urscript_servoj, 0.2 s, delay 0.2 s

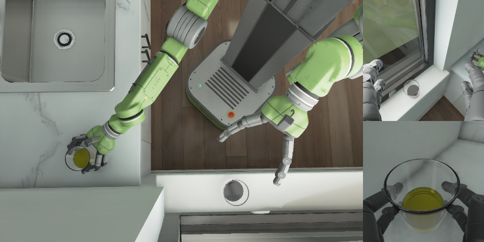R joints -10 -1 56 34 138 34 -62, 762 -150 41, 90 -12 -42, -13 -99 0, 62, tips 19 -40 146, 18 37 146, -18 39 146, -18 -42 146. L joints -17 -44 90 122 100 144 -149, 414 193 371, 84 13 -52, 9 -99 -10, 126, tips 18 74 147, 18 -74 147, -18 -74 147, -18 74 147. Torso joints 750. Camera 527 82 1016, -9 -8 -99, -70 72 1
servoj([-0.1688, -0.0142, 0.9810, 0.5921, 2.4088, 0.5951, -1.0739]) # right
rq_move(130) # right
set_thumb([0.019, -0.040, 0.146]) # right
set_index([0.018, 0.037, 0.146]) # right
set_middle([-0.018, 0.039, 0.146]) # right
set_ring([-0.018, -0.042, 0.146]) # right
servoj([-0.2991, -0.7690, 1.5739, 2.1361, 1.7398, 2.5129, -2.5924]) # left
rq_move(0) # left
set_thumb([0.018, 0.074, 0.147]) # left
set_index([0.018, -0.074, 0.147]) # left
set_middle([-0.018, -0.074, 0.147]) # left
set_ring([-0.018, 0.074, 0.147]) # left
set_torso([0.750])

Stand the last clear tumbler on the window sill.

servoj([-0.1807, -0.0699, 1.0612, 0.6147, 2.4365, 0.6417, -1.1369]) # right
rq_move(160) # right
set_thumb([0.019, -0.024, 0.144]) # right
set_index([0.018, 0.012, 0.141]) # right
set_middle([-0.018, 0.013, 0.141]) # right
set_ring([-0.018, -0.017, 0.142]) # right
servoj([-0.2999, -0.7721, 1.5742, 2.1400, 1.7385, 2.5137, -2.5931]) # left
